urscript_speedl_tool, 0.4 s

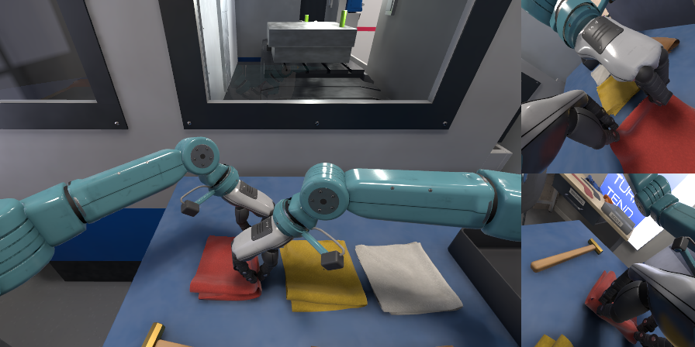R -11 423 261, 0 100 0, -100 0 0, 0, tips 14 36 125, 21 50 125, 9 51 126. L -11 423 360, 0 100 0, -100 0 -1, 0, tips 15 -36 125, 22 -49 125, 3 -49 125. Base. Head 0 36. Camera 470, 0 58 81, 100 0 0

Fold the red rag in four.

speedl(in_tool([0.000, -0.045, 0.049, 0.00, 0.00, 0.00]), a=5) # right
rq_move(255) # right
set_thumb([0.000, 0.000, 0.000]) # right
set_index([0.000, 0.000, 0.000]) # right
set_middle([0.000, 0.000, 0.000]) # right
speedl(in_tool([0.000, -0.044, 0.051, 0.00, 0.00, 0.00]), a=5) # left
rq_move(255) # left
set_thumb([0.000, 0.000, 0.000]) # left
set_index([0.000, 0.000, 0.000]) # left
set_middle([0.000, 0.000, 0.000]) # left
set_base([0.000, 0.000, 0.000])
set_head([0.00, 0.00])
